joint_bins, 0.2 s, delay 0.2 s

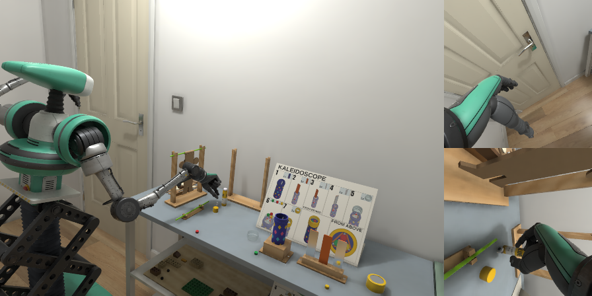R joints 16 27 17 101 23 -62 -52, 564 -485 61, 29 -58 -76, 89 46 -1, 11, tips 15 28 124, 15 65 125, 7 43 72, -10 40 65, -21 39 58. L joints 77 110 -36 112 105 -80 9, 380 462 380, 0 0 -100, -100 0 0, 96, tips 15 12 123, 21 -106 124, 4 -106 125, -13 -107 122, -28 -104 102. Torso joints 208. Base. Camera -552 -1209 677, 81 52 -27, 56 -83 8

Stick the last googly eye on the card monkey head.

127 127 128 126 128 131 127 42 128 128 128 128 128 128 128 128 128 128 128 128 128 128 128 128 128 128 128 128 128 128 255 128 128 128 128 128 128 128 128 128 128 128 128 128 128 128 128 128 128 128
